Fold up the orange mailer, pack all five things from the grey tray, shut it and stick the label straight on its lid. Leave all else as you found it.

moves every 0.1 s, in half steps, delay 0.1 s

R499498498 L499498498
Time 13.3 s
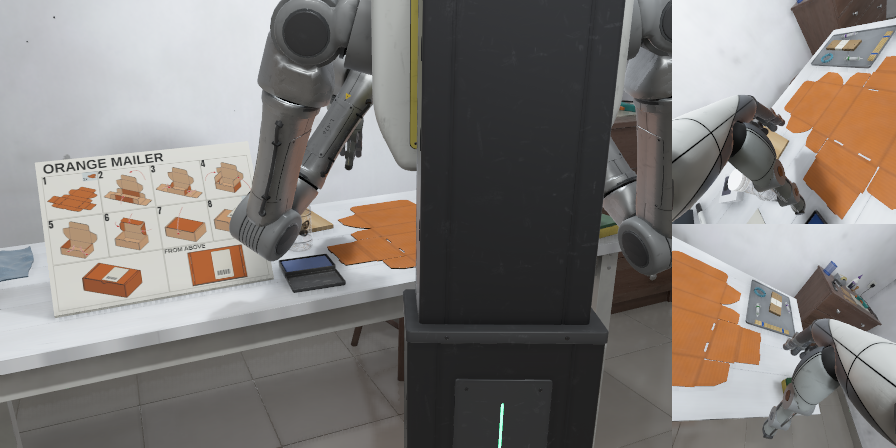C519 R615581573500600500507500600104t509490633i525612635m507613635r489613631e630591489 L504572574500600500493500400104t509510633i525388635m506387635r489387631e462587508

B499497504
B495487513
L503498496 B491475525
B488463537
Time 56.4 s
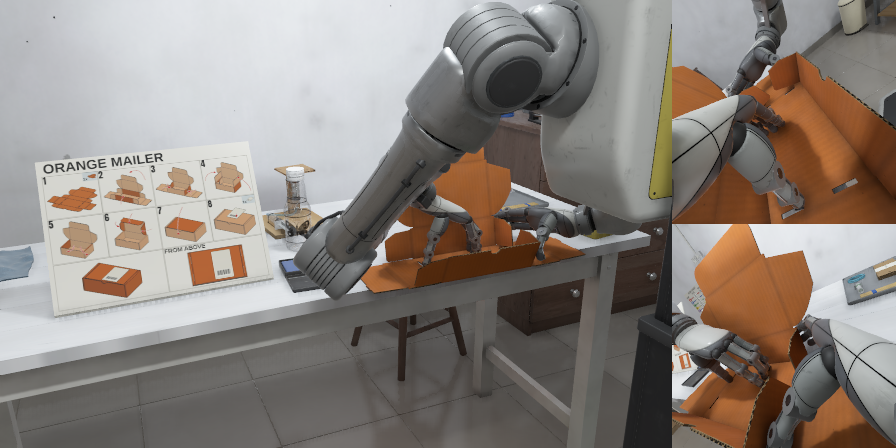C519 R587617561415544470464495593104t506464617i525642612m506635620r489635617e704541556 L555623553502600502406502465101t509507634i525390636m507390635r489390631e494587469

Rt501512509r500489508
Rm500501498r500489508
Rt500511507i500498502m500497500r500503497 Lm500492500
Rt499505502i500497502m500496501r500506495
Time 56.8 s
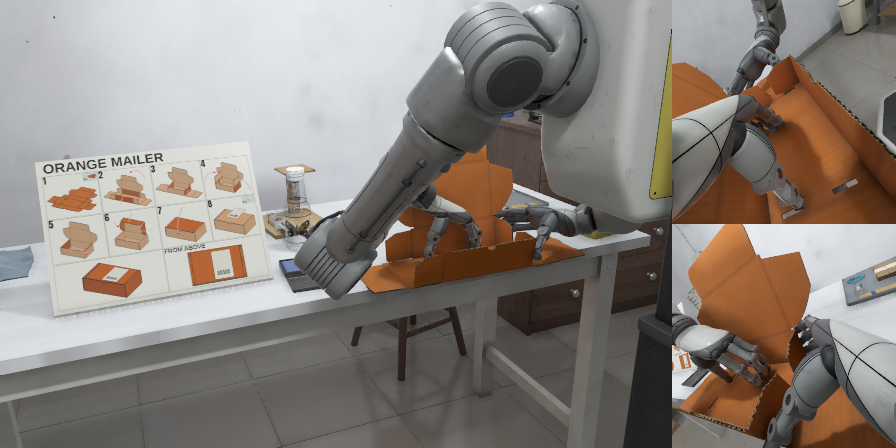C519 R587617561415544470464495593104t506469622i525642612m506632623r489626624e704541556 L555623553502600502406503465101t509507634i525390636m507391635r489390631e494587469

Rt499505501m500496502r500504496
Rt499504501
Rt499505503m500498501
Rt499505503
Rt499505503
Rt499506503 Lm500491500
Rt499506503
Rt499506503
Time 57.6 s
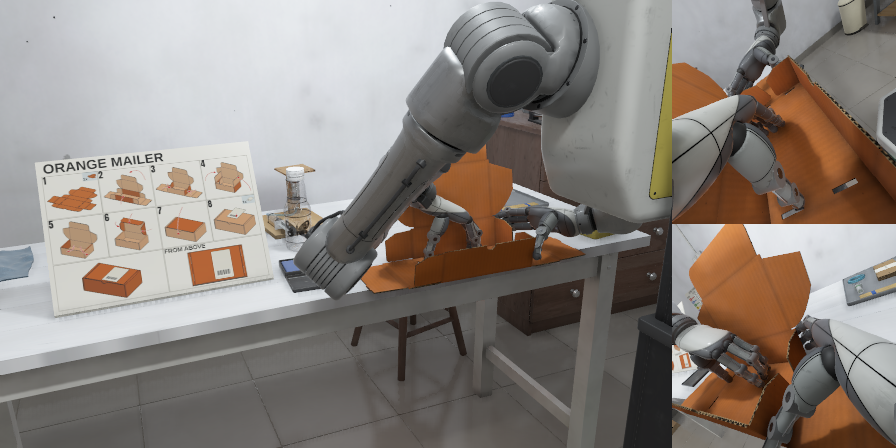C519 R587617561415544470464495593104t507470622i525639614m506631623r489631620e704541556 L555623553502600502406502465101t509507634i525390636m507390635r489390631e494587469

Rt499505503
Rt499505503
Rt499505503
Rt499506503m501498501
Rt499506503
Rt499506503
Rt499505503
Rt499505503
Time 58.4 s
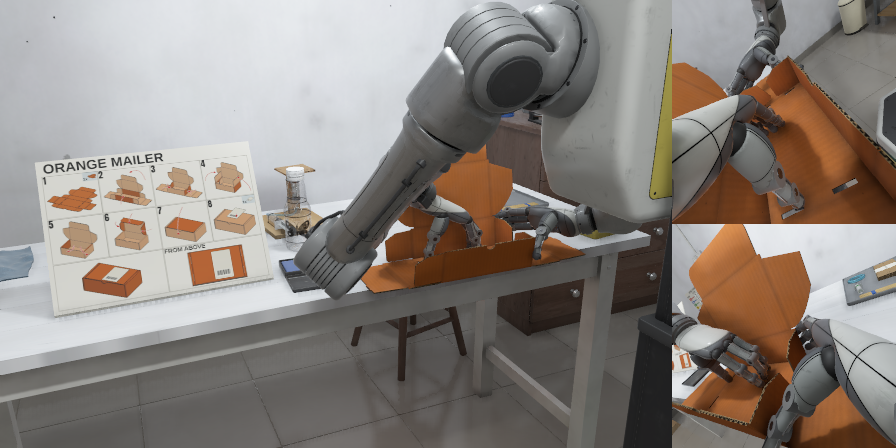C519 R587617561415544470464495593104t507471622i525639614m507631623r489631620e704541556 L555623553502600502406502465101t509507634i525390636m507390635r489390631e494587469

Rt499505503
Rt499506503 Lm499490500
Rt499506503 Lm499490499
Rt499506503
Rt499506503
Rt499505503 L500516496m500495500
Rt499505503 Lm500496501
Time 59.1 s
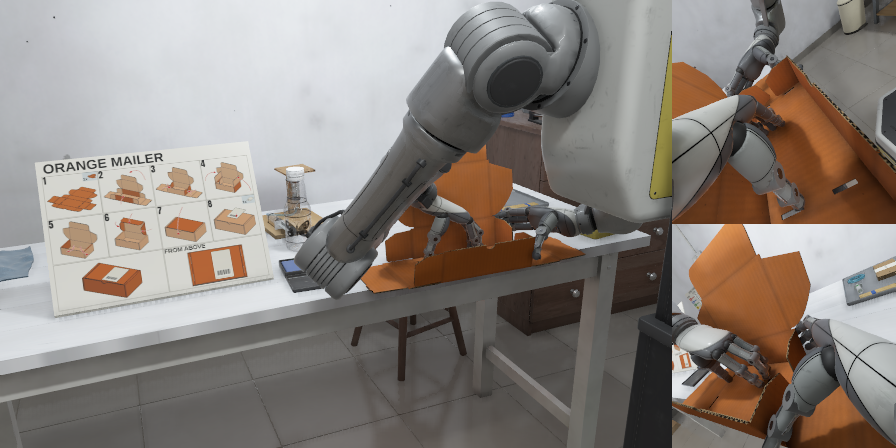C519 R587617561415544470464495593104t507471623i525639614m507631623r489631620e704541556 L555623553501600501406502465103t509507634i525390635m506386635r489390631e494587469

Rt499505503m500498500 Lm500497501
Rt500505503 Lm500498501
Rt500506503 Lm500499501
Rt500506503 Lm500500501
Rt500506503 Lm500501502
Rt500505503 Lm501502502
Rt500504503
R494502496t500501501m500499500 Lm501503501
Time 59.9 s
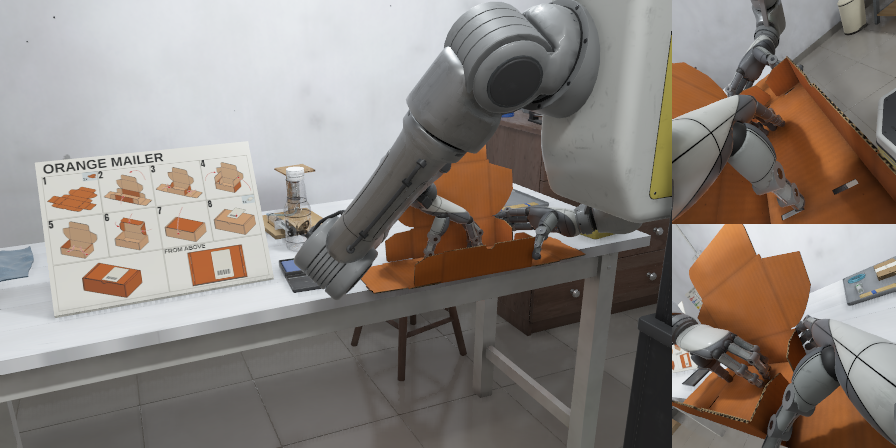C519 R587617561415544469464495593104t507471623i525639614m507631623r489631620e704541556 L555623553502600502406502465104t509507634i525390635m506386635r489390631e494587469

Rt500500499m500501500 Lm500504501
Rm500501500r500501499
Rt500501499m500501499r500502499 Lm500505502
Rt500501500r500502498
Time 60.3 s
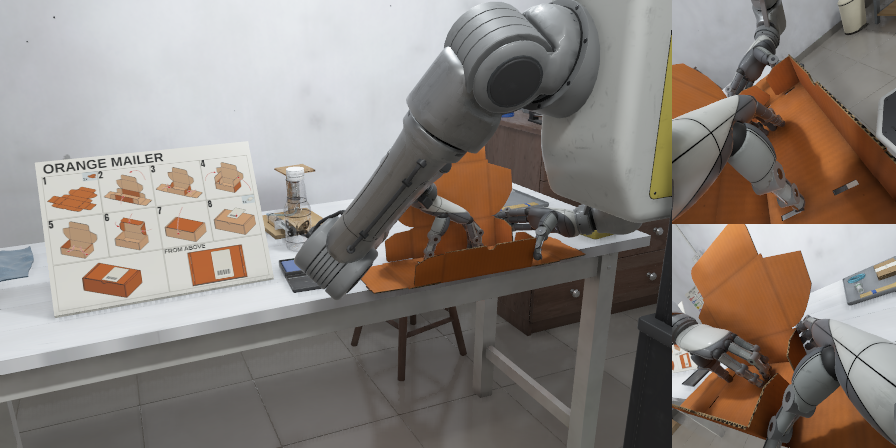C519 R587617561415544470464495593104t506469620i525639614m506633622r489631619e704541556 L555623553502600501406502465104t509508633i525390635m506386635r489390631e494587469

Rt500499499m500503497r500503497 Lm501506502
Rt500497498m500503496r500504497 Lm501507502
Rm500503497r500503498
Rt500498499 Lm501508502
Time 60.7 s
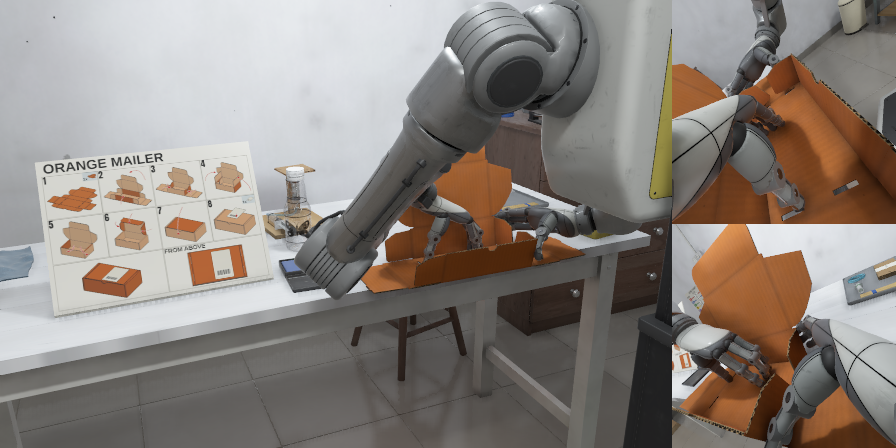C519 R587617561415544470464495593104t506466618i525640613m506636618r489636616e704542556 L555623553502600502406502465104t509508633i525390635m506387635r489390631e494587469

Lm501509502
hold
Rt500501501 Lm501510502
Lm500511502
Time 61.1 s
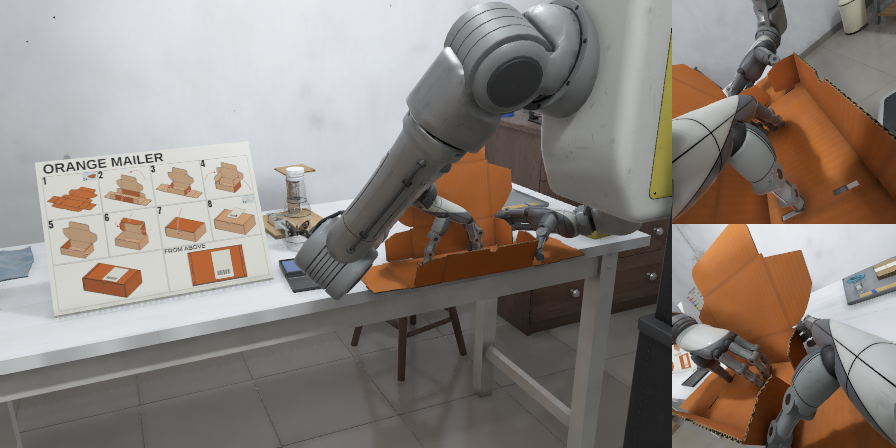C519 R587618561415544470464495593104t506464617i525640613m506637618r489636616e704542556 L556623553502600502406502465104t509509633i525390635m506387635r489390631e494588469

Rt500502501
Lm500512502
Rt500503502
R496500497 Lm501512502
Lm501513503
Rt500503502i500499500
Lm501514503
Ri500502499m500499501r500498502 Lm501514502
Rt500504505m500495504r500494504
Rt501508508m500492507r500491507 Lm501514502
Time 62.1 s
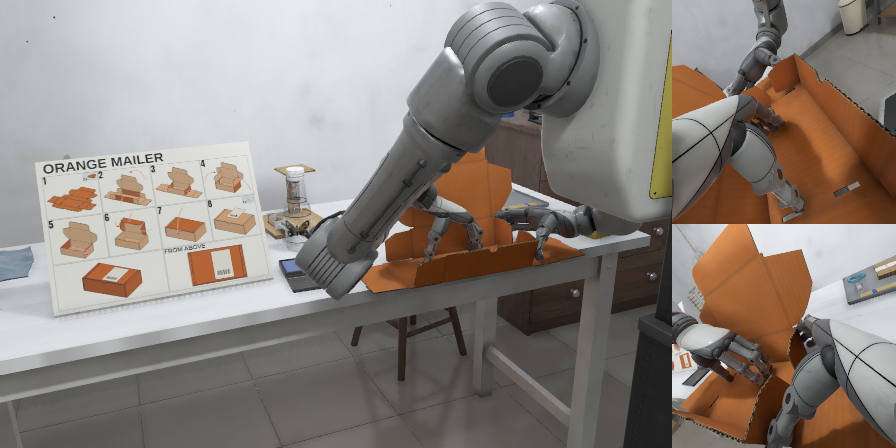C519 R587618561415544470464495593104t506465618i525642612m506636619r489635617e704542556 L556623554502600502406503465104t509509633i525390635m506388635r489390631e494588469

Rt501512508m500490508r500490508 Lm501515502
Rt501511507m500499500r500496504
Rt499508504i500497502m500499498r500505496
Rt499505502 Lm501515501
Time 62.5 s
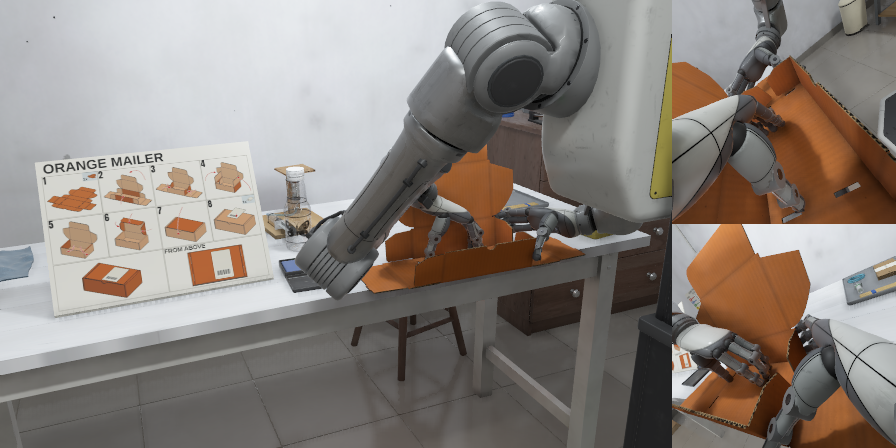C519 R587618561415544470464495593104t506470623i525641612m506632622r489628622e704541556 L556623554502600502406503465104t509509633i525390635m507389635r489390631e494588469

Rt499503501
Rt499503501
Rt499504502 Lm500515501
Rt499504502r500499500
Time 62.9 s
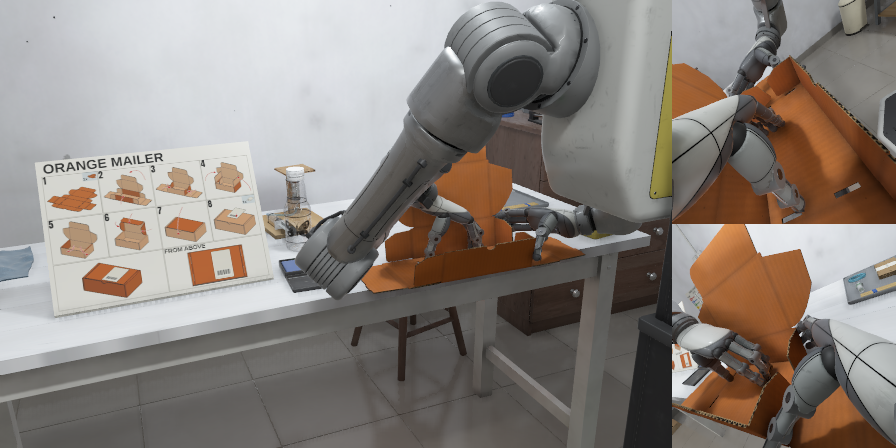C519 R587618561415544469464495593104t506469621i525639614m506632622r489633619e704542557 L556623554502600502406503465104t509509633i525390635m507389635r489390631e494588469

Rt499504502 Lm500516502
Rt499504503
Rt498504503
Rt498504503
Rt498504502
Rt498504502 Lm501515502
Rt498504501m501498501
Rt498504502
Rt498504502
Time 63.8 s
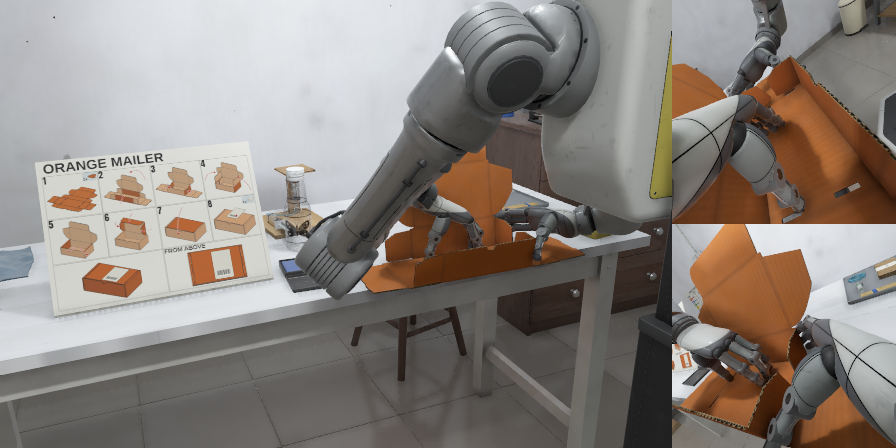C519 R587618561415544470464495593104t506468621i525639614m507632622r489632619e704542557 L556623554503600502406503465103t509509633i525390635m506390635r489390631e494588469

Rt498504502
Rt498504502
Rt498504502
Rt498504502 Lm500516502
Rt498504502
Rt498504502
Rt498504502
Rt498504502
Rt498504502
Rt498504502
Rt498504502
Rt498504502
Rt498504502
Rt498504502
Rt498504502
Rt498504502
Rt498503502
R495498498500504500500t499501501m500499500
Rt500500499m500501500
R494500496502506499500t500500499m500501499r500501499
R494500496502506499500t500500499m500501498r500502499
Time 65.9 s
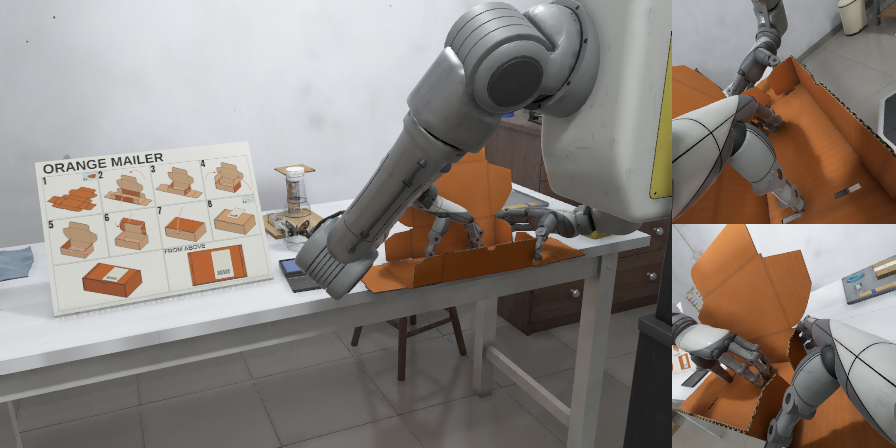C519 R587618561415544471465495594104t506466619i525639614m506632622r489632619e703542557 L556623554503600502406503465103t509509633i525390635m506390635r489390631e494588469

R493498495500506500500m500502498r500502498
R493498495500506500500t500500499r500502498 Lm501514501
Rt500501500i500501499
Lm500512501
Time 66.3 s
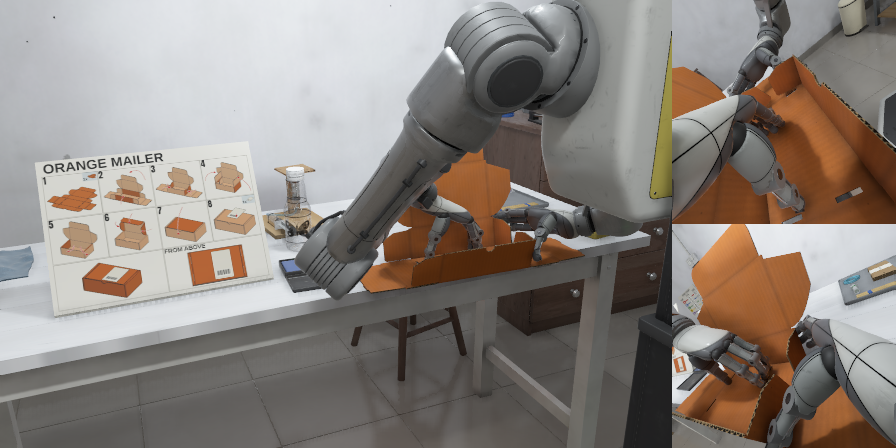C519 R586618560414544474468495595104t506465617i525640613m507634620r489634616e703542557 L556623553503600502406503465102t509509633i525390635m507393635r489390631e494588469

Lm500511502
hold
Rt500502501i500502499m500499501r500500501 Lm500510502
Rt500504505m500496504r500496504 Lm500509502
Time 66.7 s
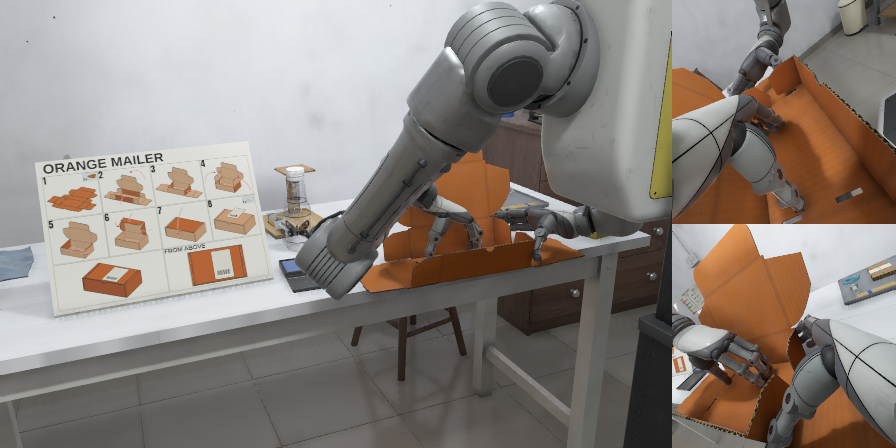C519 R586618560414544474468495595104t506465618i524641612m507634620r489635616e703542557 L556623553503600502406503465101t509509633i525390635m507393635r489390631e494588469

Rt501509508m500492507r500493506
Rt501512508m500501499r500490508 Lm500508502
Rt501511507m500498500r500495504 Lm499508502
Rt500508505i500497502m500497500r500504497 Lm499507502
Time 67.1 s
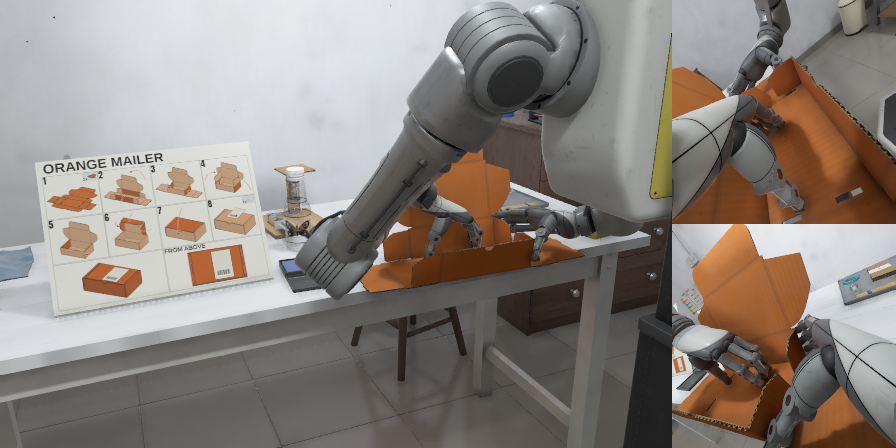C519 R586617560414544473468495595104t506469622i525643612m506633622r489626624e703542557 L556623553503600502406503465101t509508633i525390635m507393635r489390631e494588469

Rt499504502m500494502
Rt499503501m500495502 Lm499506502
Rt499504501
Rt499505502m500497501 Lm499505502
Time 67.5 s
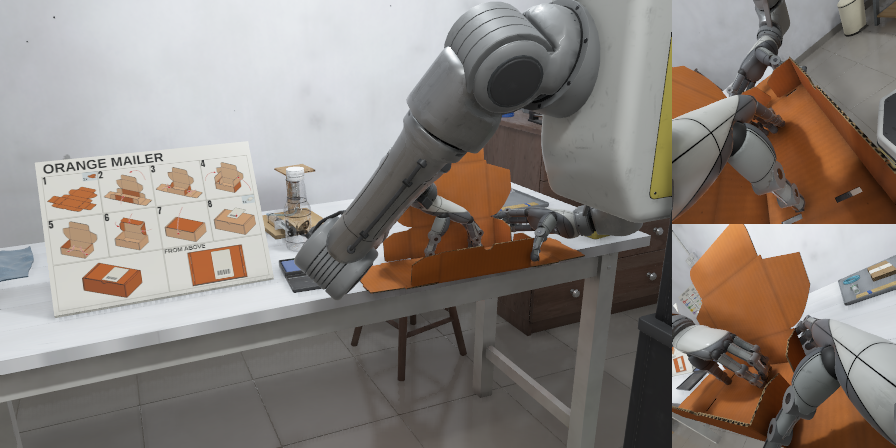C519 R586617560414544473468495595104t506468621i524640613m506631623r489632620e703542557 L556623553503600502406503466101t509508633i525390635m507392635r489390631e494588469

Rt499505503
Rt499505503
Rt499505503 Lm500504502
Rt499505502
Rt498505502 Lm499503502
Rt498505503
Rt499507504m500498501r500499500 Lm499503501
Rt499507505i500499501 Lm499502501
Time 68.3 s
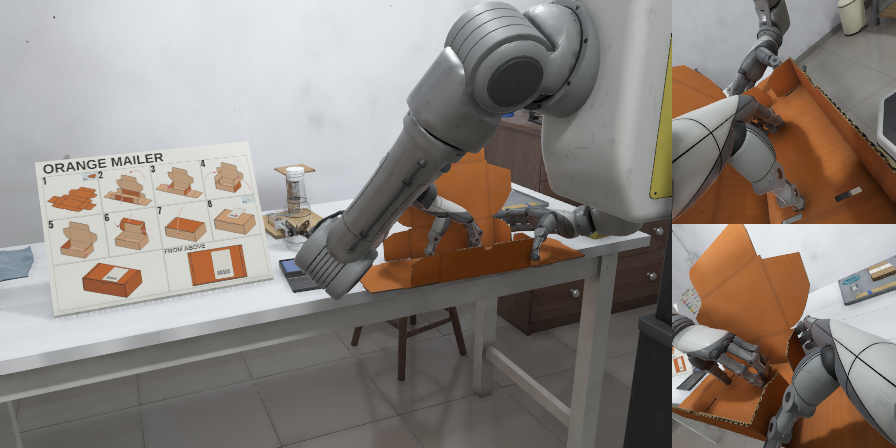C519 R586617560414544473468495595104t506469621i524640614m506631623r489631620e703542557 L556623553502600502406503466101t509508633i525390635m507392635r489390631e494587469

Rt499506504
Rt499505503
Rt499505503 Lm499501502
Rt499505503
Rt499505503
Rt499505503 Lm499501502
Rt499505503 Lm499500502
Rt499505503
Rt499505503i500501499
Rt499505502 Lm499499501
Rt499505503
Rt499505503
Rt499505503 Lm499499501
Rt499505503
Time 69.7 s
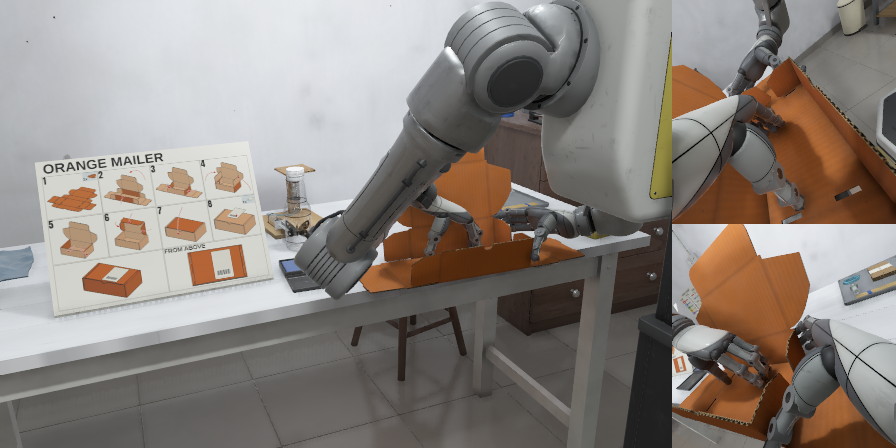C519 R586617560414544473468495595104t506469621i524640613m506631623r489631620e703542557 L555623553502600502406502466101t509507634i525390635m507391635r489390631e494587469

Rt499505503 Lm499498501
Rt499505503
Rt499505503
Rt499505503
Rt499505503
Rt499505502
Rt499505502 Lm499497502
R495500498t499505503
R496498500t499504503
R497498499t499504503 Lm499497501
R497498499t499505503
R499498498t499505502 Lm499496501
R500498500t499504502
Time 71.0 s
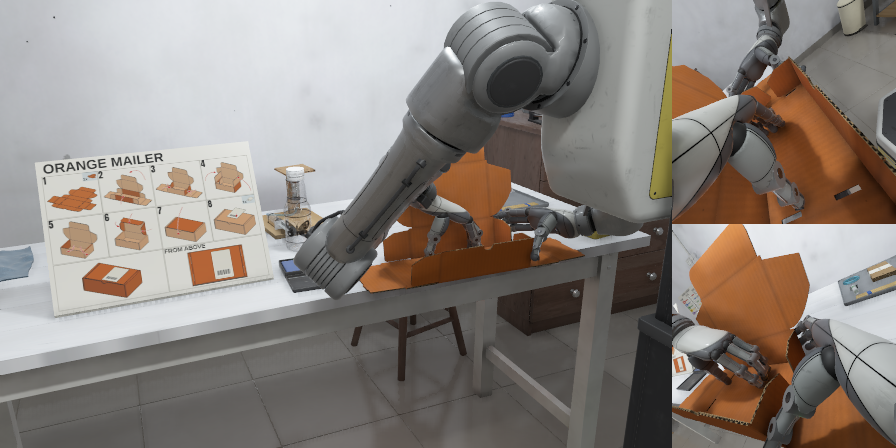C519 R586617560414544474468495595104t506469621i524640613m506631623r489631620e703542557 L555623553502600502406503466100t509507634i525390635m507391636r489390631e494587469

R500498500t499504502
R501496502t499503502m500497501 Lm499496500
Rt499503502
R503498501t499503502
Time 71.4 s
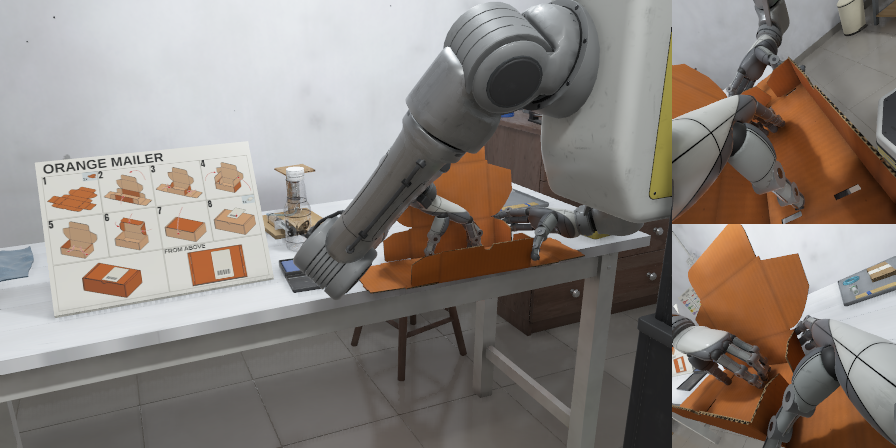C519 R587617561414544474468495595104t507470622i524640613m506631623r489631620e703541557 L555623553502600502406502466100t509506634i525390635m507390635r489390631e494587469

R502498499t499503502m501498501
R502498499500502500500t499504502i500499501
Rt498504502m501497501
Rt498505503i500498501r500499500 Lm498497501
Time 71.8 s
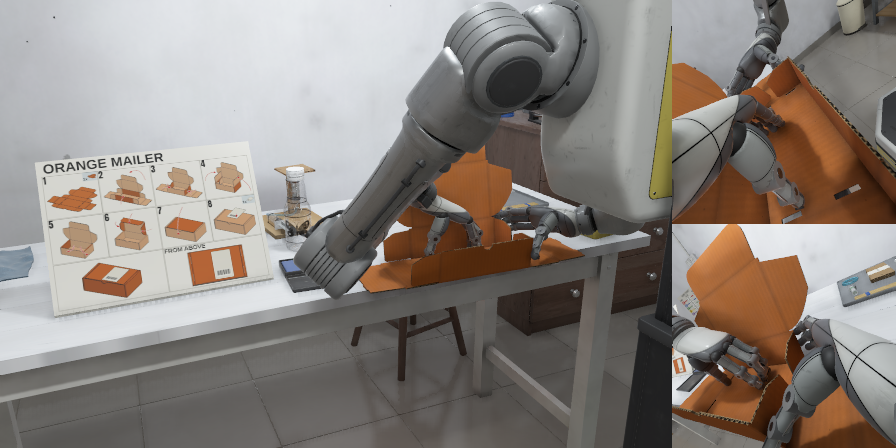C519 R587617561414544474469495595104t507470622i524640614m506631624r489631620e704541557 L555623553502600501406502466100t509506634i525390635m507390635r489390631e494587469

Rt498504503m501496501
Rt498504503i500499501
Rt498503502r500501500
Rt498503502
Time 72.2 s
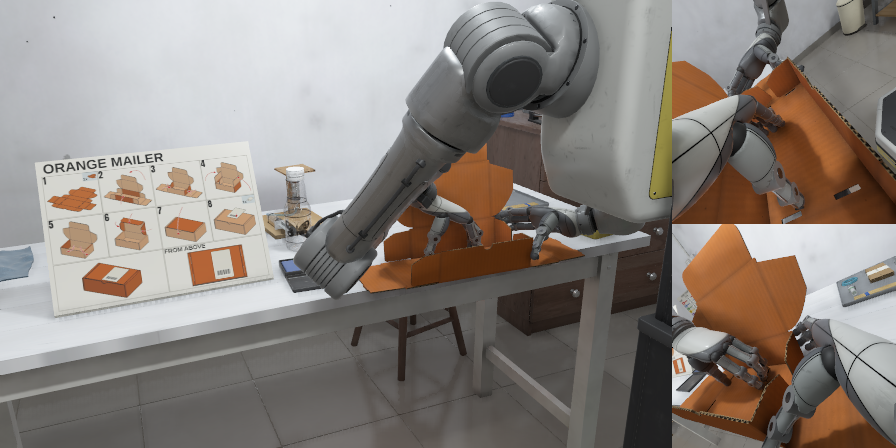C519 R587617561414544474469495595104t507471624i524638615m507629624r489630620e704541557 L555623553502600501406502466100t509506634i525390635m506390635r489390631e494587469

Rt500502502i502494507m500494507r499494506
Rt501512507
Rt503526511i502494506m500494505r499494506
Rt506542512i501493506r500495505
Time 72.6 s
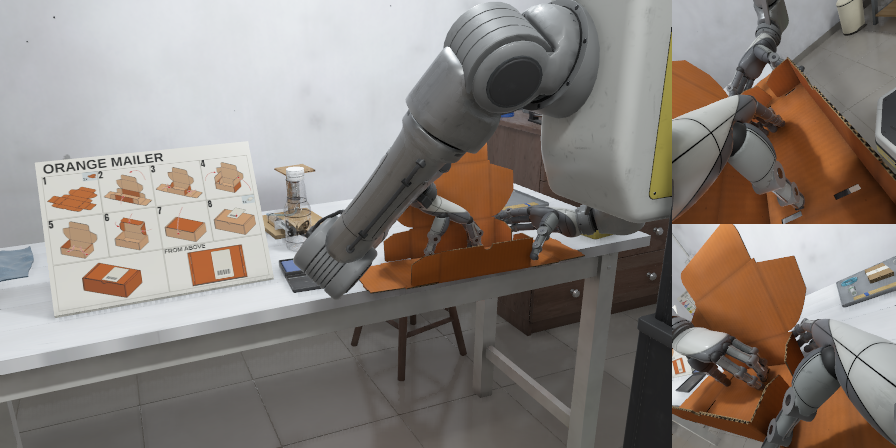C519 R587617561414544474469495595104t507475627i526633621m507627629r488625625e704541556 L555623553502600501406502466100t509506634i525390635m506390635r489390631e494587469

R496500500t507547509i501493505r500497503 Lm499496502
Rt507547507i500493505
Rt506544507i499493505m499493502
Rt506541507i498493505m499490503r500499501 Lm502495501
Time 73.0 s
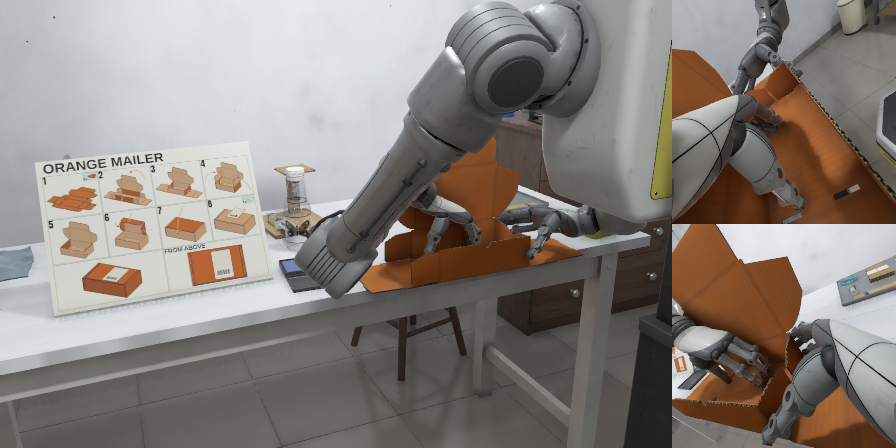C519 R588617560414544473468495595104t508485631i527632623m508630629r488622629e704541556 L555623553502600502406503465100t509507634i525390635m504391636r489390631e494587469

hold
hold
Rt504527506i499495503m499492502 Lm503495500
Rt501508502i500499501m500498501 Lm503494500
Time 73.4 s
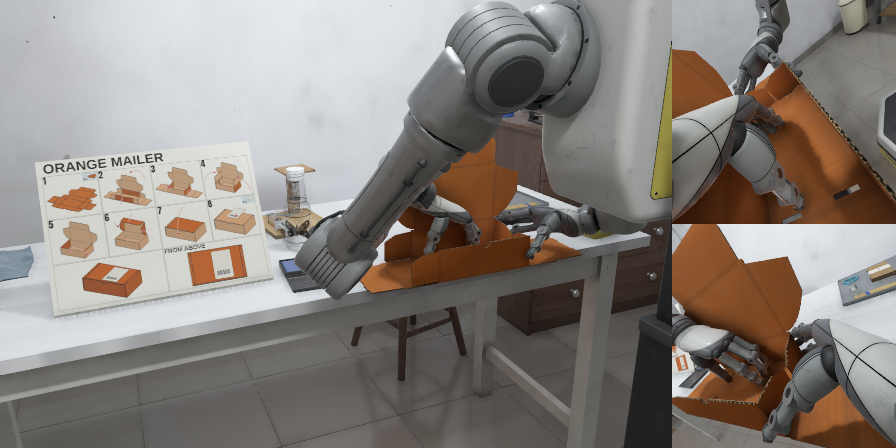C519 R588617560415544472467495594104t508487631i527634623m508632628r488622629e705541556 L555623554502600502406503465100t509507634i525390635m505391636r489390631e494587469

Rt500499500i500500499m500501500r500501499
Ri500500499m500501499 Lm504494500
Rt500501500i500501499r500502499
Rt501504500i500502499m500502498r500502499
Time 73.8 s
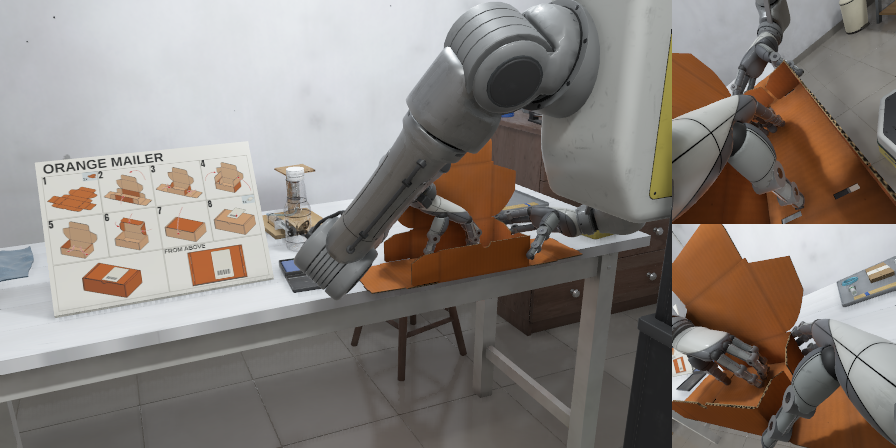C519 R587617561414544474468495595104t508480629i527636622m508632628r487623628e704541557 L555623554502600502407502464100t509506634i525390635m506389635r489390631e494587469

Rt501503498i500503497m500504497r500504497
Rt501504497i501503497r500505497 Lm503496501
Rt501507499m500502498r500503498
Rt501510502i501501499 Lm503497501
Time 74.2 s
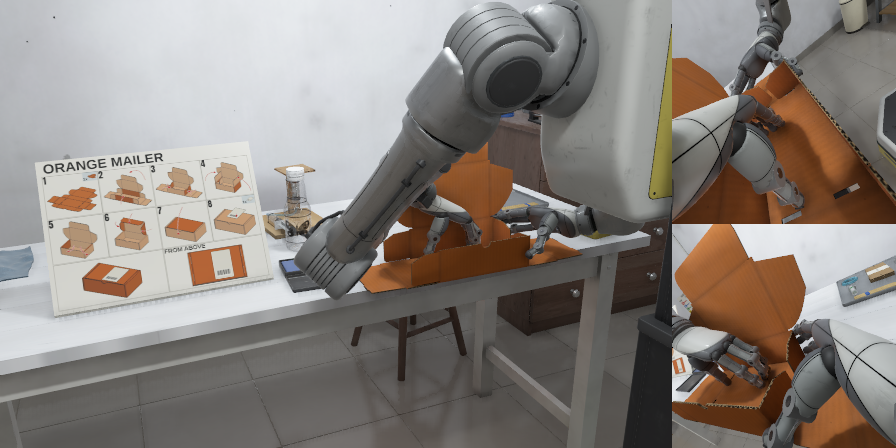C519 R587617560414544474469495595104t508484626i527640618m508636625r487628625e704542557 L555623554501600502407502464101t509506634i525390635m507388635r489390631e494587469

Rt502511503 Lm503498501
hold
Ri500499501 Lm502499501
hold
Lm502500501
Ri500498502
Lm502501501
Rt501510502i500497502
hold
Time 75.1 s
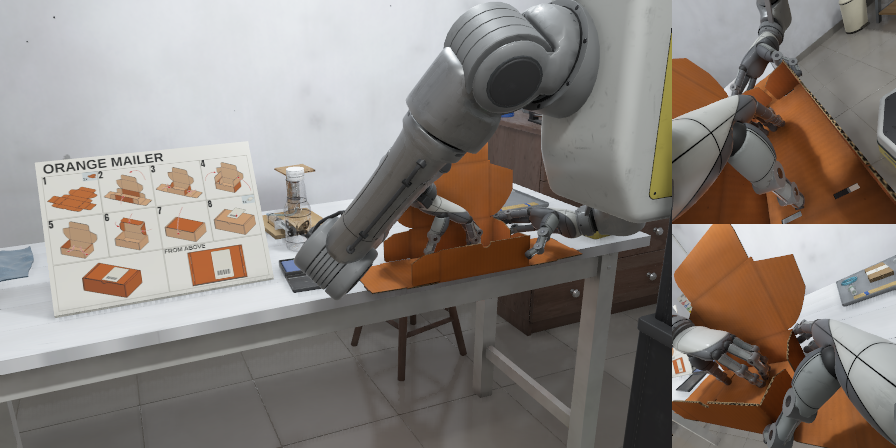C519 R587617560414544474469495595104t509485627i527640618m508637624r487627625e704542556 L555623554501600502406502465101t509506634i525390635m507388635r489390631e494587469

Rt501509502 Lm502502501
hold
Ri500498502
Lm502503501
Ri500497502
Rt501508502
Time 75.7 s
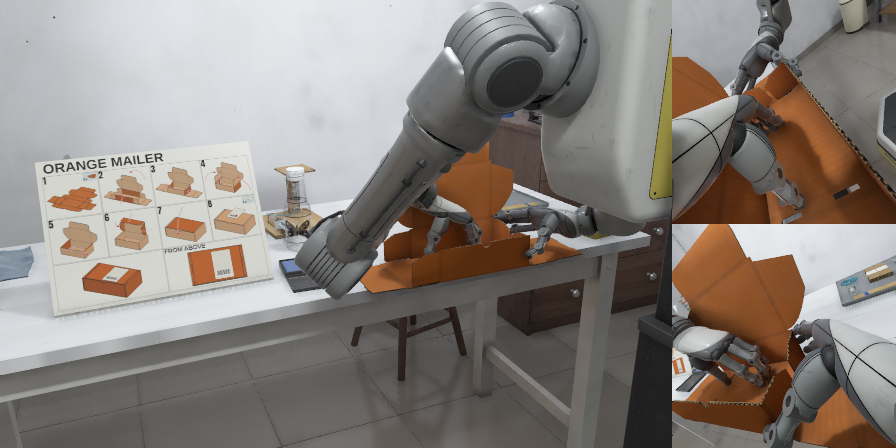C519 R587617560414544475469495595104t509485627i527640619m508637624r487627625e704542556 L555623554501600502407502465101t509506634i525390635m506388635r489390631e494587469

Rt501508501 Lm502504502
hold
Rt501507501
Lm502505502
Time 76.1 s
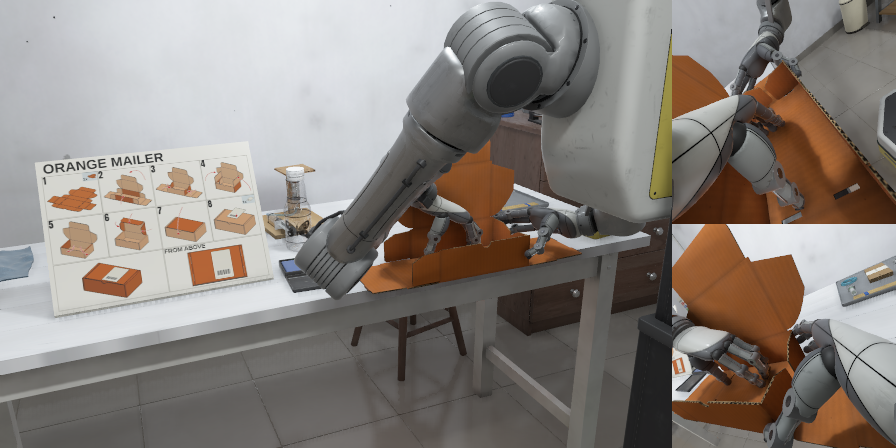C519 R587617560414544475469494595104t509486626i527639619m508637624r487627625e704542556 L555623554502600502407502465101t509507634i525390635m506389635r489390631e494588469

hold
Rt501506501 Lm503505502
hold
Lm503506502
hold
Ri500499501
hold
Rt501505501 Lm503507502
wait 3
Lm503508502
Rt501505500
hold
Ri499498501
hold
hold
Lm503509502
Ri500498501 Lm503509501
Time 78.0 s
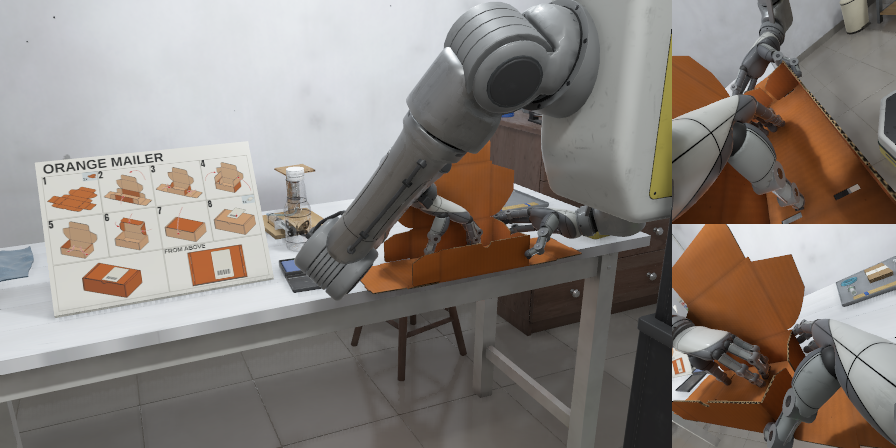C519 R587617560414544475469494595104t509487626i527639619m508637624r487627625e704542556 L555623554502600502407502464102t509507634i525390635m506389635r489390631e494588469

hold
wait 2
R497498504t501504500
R493498504
R493498504500498500500 Lm502508502
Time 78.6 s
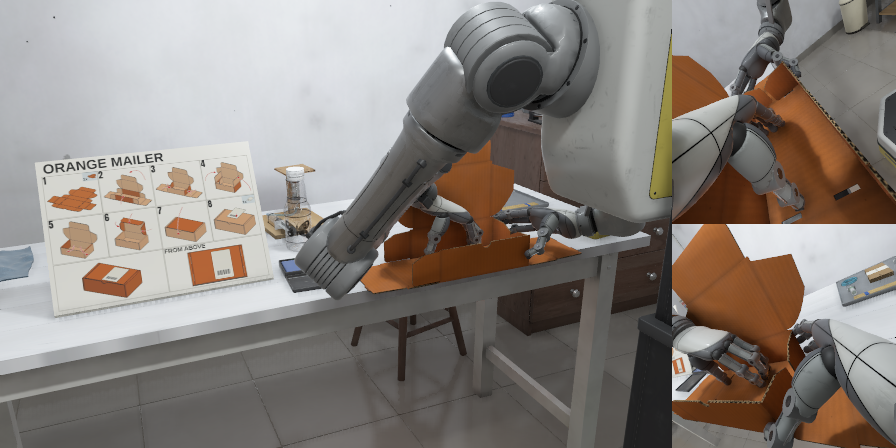C519 R587617560414544475469494595104t509487626i527639618m508637624r487627625e703542557 L555623554502600502406502465101t509507634i525390635m507390635r489390631e494588469

R491500505
R489500505500498500500i500498502
R488500504
hold
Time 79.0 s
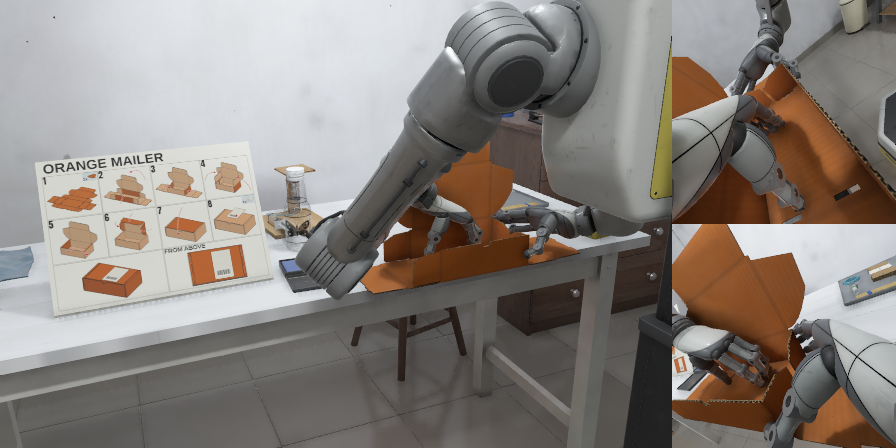C519 R586617561414544473468495594104t509487626i527640618m508637624r487628625e703542557 L555623554502600502407502464101t509508633i525390635m506391635r489390631e494588469

Lm503506502
R492500502500500500500i499497502r500499501
Lm502505503
hold
Ri500497502r501499501
Rt500503500 Lm503504502
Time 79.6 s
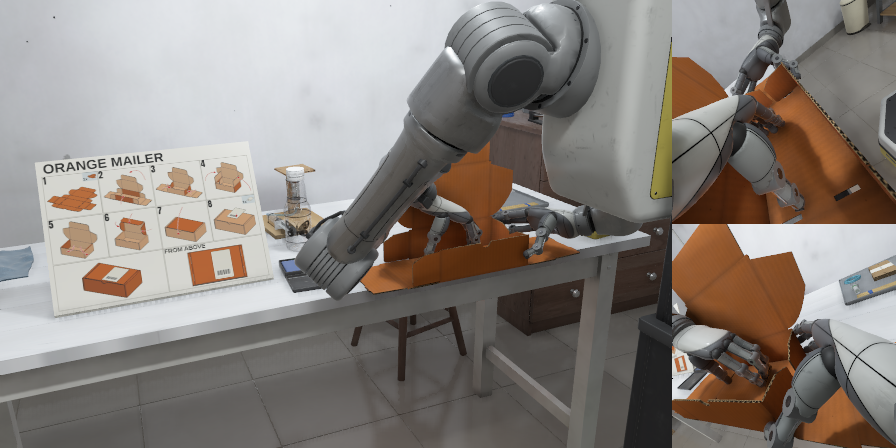C519 R586618561414544473467495594104t509487626i527639619m508637624r488628626e703542557 L555623554502600502407503465101t509507634i525390635m506392636r489390631e494588469

Rr501498500
Ri500497502 Lm503503501
Rr500498500
hold
Ri500497502 Lm503502501
hold
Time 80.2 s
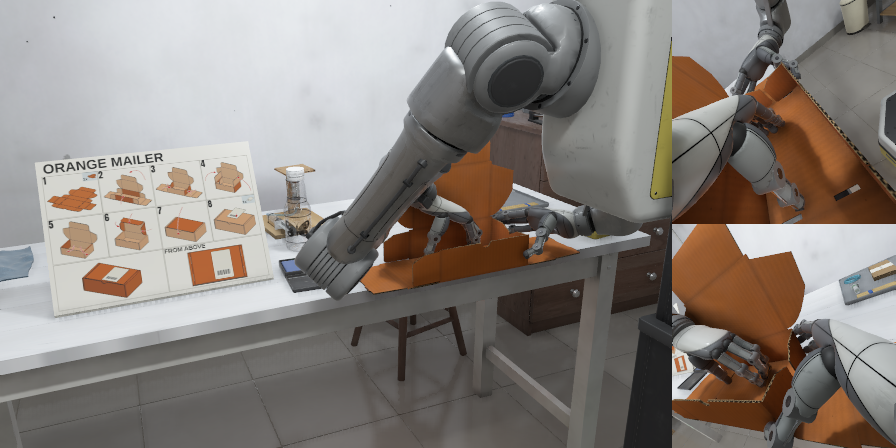C519 R586618561414544473467495594104t509487626i527639619m508637624r487627625e703542557 L555623554502600502407502464101t509507634i525390635m506391635r489390631e494588469

hold
Rr500499501 Lm503502501
Lm503501501
Ri500498502
Rr500498501
hold
hold
Lm503501502
Lm503500502
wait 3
Rt500502500r501498501
Lm503499501
Ri500497501
hold
hold
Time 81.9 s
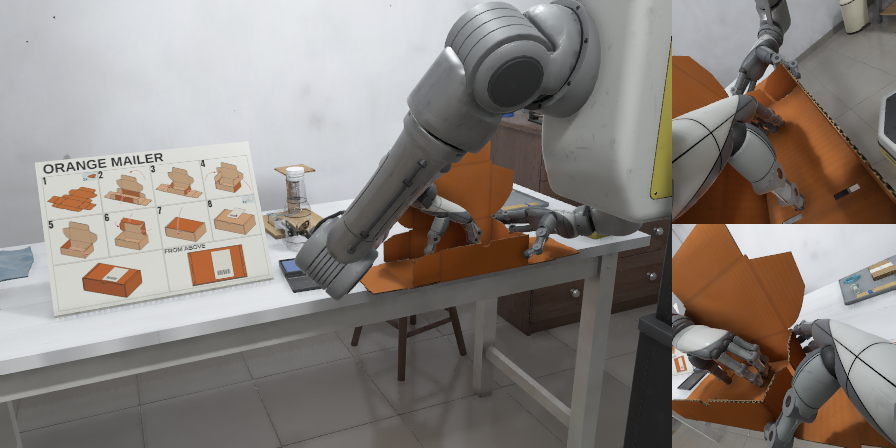C519 R586618561414544473467495594104t509487626i527639619m508637624r488627626e703542557 L555623554502600502407503464100t509507634i525390635m506391635r489390631e494588469

hold
Ri500499501 Lm504498501
Rr500498501
hold
Ri500499501
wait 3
Rr500497501
Lm503498501
Ri500499501
hold
Lm503497500
hold
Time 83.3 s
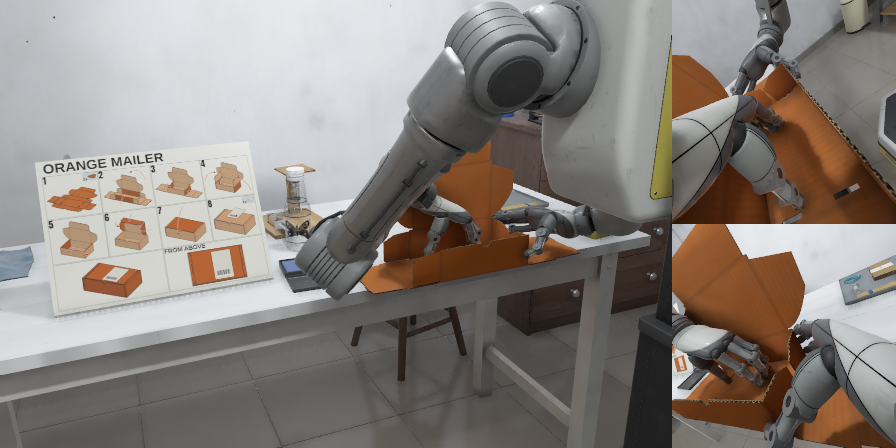C519 R586618561414544473467495594104t509487626i527639619m508637624r487627625e703542557 L555623554502600502407502464100t509506634i525390635m507390635r489390631e494588469

Rr500498502
hold
Lm502498501
hold
Lm502498502
Rr501497501
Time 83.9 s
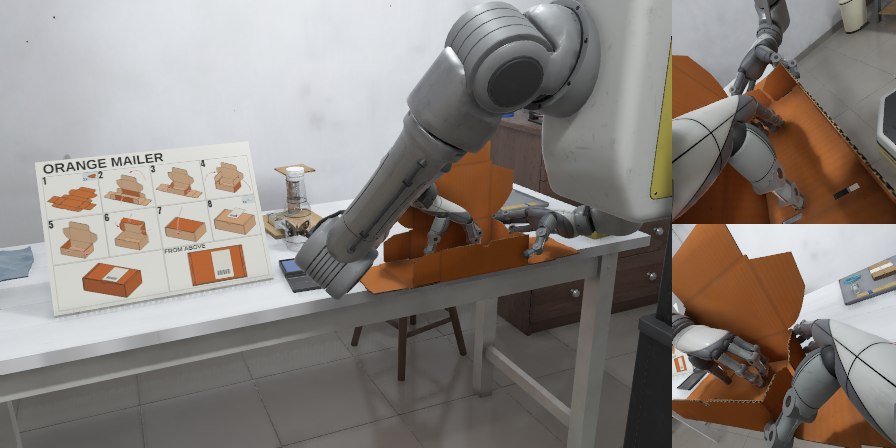C519 R586618561414544473467495594104t509487626i527639619m508637624r487627626e703542557 L555623554501600502406502465101t509506634i524390635m507389635r489390631e494587469

Rr501497500
hold
hold
hold
Ri500498501 Lm501498501
Rr500498501
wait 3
